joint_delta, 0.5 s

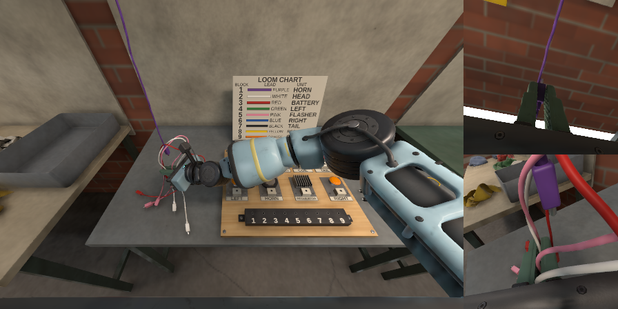R joints 116 -2 -121 84 149 17 133, 518 226 136, 34 88 -34, 93 -36 1, 4. L joints 156 33 -63 93 47 -85 52, 503 188 798, 100 0 8, 0 100 -1, 11. Torso joints 431. Base. Head 0 45. Camera 182 0 544, 71 0 -70, 0 -100 0

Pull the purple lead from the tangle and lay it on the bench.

R500500500500500500500503 L500500500500500500500489 B500500500
